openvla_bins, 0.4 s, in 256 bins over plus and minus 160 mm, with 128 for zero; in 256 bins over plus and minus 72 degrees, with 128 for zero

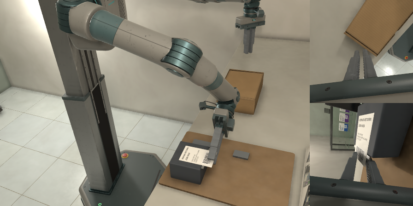R 196 190 1059, -32 83 -46, 25 54 80, 24. L 445 -252 1483, 7 87 50, -93 23 -27, 10. Base. Camera 843, -10 -83 -55

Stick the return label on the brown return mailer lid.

128 128 128 128 128 128 7 128 128 128 128 128 128 21 128 128 128
